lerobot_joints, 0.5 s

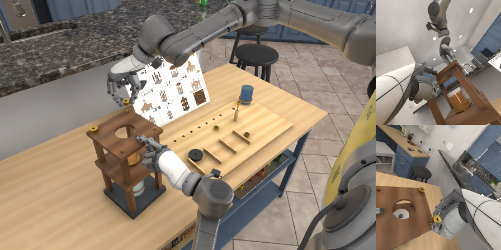R joints 85 41 -85 97 64 -48 46, 717 3 350, 0 0 -100, 78 63 0, 14, tips 16 35 133, 26 66 135, 7 65 135, -12 47 60. L joints 18 30 -65 105 -71 -73 98, 569 90 251, 87 6 -49, -49 -4 -87, 0, tips 27 -85 102, 31 -119 131, 5 -44 70, -11 -40 63. Torso joints 863. Base. Camera 186 463 836, 42 -64 -65, -83 -56 2
{"right_j1.pos": 84.9, "right_j2.pos": 41.2, "right_j3.pos": -84.8, "right_j4.pos": 97.0, "right_j5.pos": 64.4, "right_j6.pos": -48.1, "right_j7.pos": 46.2, "right_grip.pos": 14, "right_thumb_x.pos": 16.1, "right_thumb_y.pos": 35.1, "right_thumb_z.pos": 133.4, "right_index_x.pos": 26.1, "right_index_y.pos": 65.6, "right_index_z.pos": 135.3, "right_middle_x.pos": 6.9, "right_middle_y.pos": 65.5, "right_middle_z.pos": 134.9, "right_ring_x.pos": -11.6, "right_ring_y.pos": 47.1, "right_ring_z.pos": 60.0, "left_j1.pos": 18.1, "left_j2.pos": 29.7, "left_j3.pos": -64.7, "left_j4.pos": 105.5, "left_j5.pos": -71.1, "left_j6.pos": -73.2, "left_j7.pos": 97.7, "left_grip.pos": 0, "left_thumb_x.pos": 27.2, "left_thumb_y.pos": -85.1, "left_thumb_z.pos": 101.6, "left_index_x.pos": 30.8, "left_index_y.pos": -118.9, "left_index_z.pos": 131.1, "left_middle_x.pos": 5.4, "left_middle_y.pos": -43.5, "left_middle_z.pos": 70.0, "left_ring_x.pos": -10.8, "left_ring_y.pos": -40.3, "left_ring_z.pos": 63.3, "t1.pos": 863.3, "forward.pos": 0.0, "left.pos": 0.0, "turn_left.pos": 0.0}

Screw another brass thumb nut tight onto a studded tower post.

{"right_j1.pos": 83.1, "right_j2.pos": 40.2, "right_j3.pos": -85.2, "right_j4.pos": 96.4, "right_j5.pos": 62.1, "right_j6.pos": -47.4, "right_j7.pos": 47.0, "right_grip.pos": 0, "right_thumb_x.pos": 13.1, "right_thumb_y.pos": 49.5, "right_thumb_z.pos": 128.9, "right_index_x.pos": 24.2, "right_index_y.pos": 59.1, "right_index_z.pos": 132.8, "right_middle_x.pos": 6.4, "right_middle_y.pos": 57.0, "right_middle_z.pos": 131.5, "right_ring_x.pos": -11.1, "right_ring_y.pos": 46.4, "right_ring_z.pos": 60.1, "left_j1.pos": 18.1, "left_j2.pos": 29.7, "left_j3.pos": -64.7, "left_j4.pos": 105.4, "left_j5.pos": -70.3, "left_j6.pos": -73.0, "left_j7.pos": 97.1, "left_grip.pos": 0, "left_thumb_x.pos": 27.5, "left_thumb_y.pos": -85.2, "left_thumb_z.pos": 101.9, "left_index_x.pos": 30.0, "left_index_y.pos": -101.2, "left_index_z.pos": 136.0, "left_middle_x.pos": 5.5, "left_middle_y.pos": -43.4, "left_middle_z.pos": 68.8, "left_ring_x.pos": -10.8, "left_ring_y.pos": -40.3, "left_ring_z.pos": 63.7, "t1.pos": 863.0, "forward.pos": -0.1, "left.pos": 0.1, "turn_left.pos": 0.0}
